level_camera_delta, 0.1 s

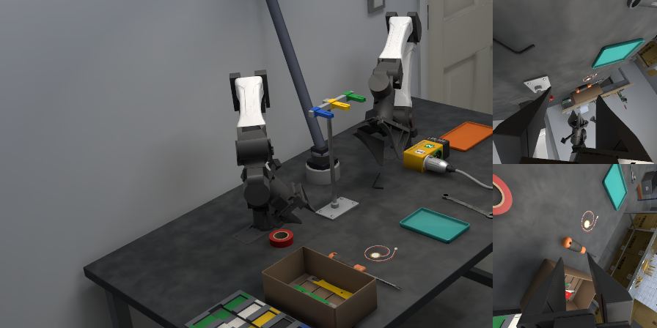R 39 920 1623, 62 79 -1, 79 -61 7, 40. L 293 948 1934, -23 66 -71, 59 -49 -65, 75. Camera 1056, -5 43 90, 99 11 0

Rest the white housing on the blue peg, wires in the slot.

R522502498488473504485
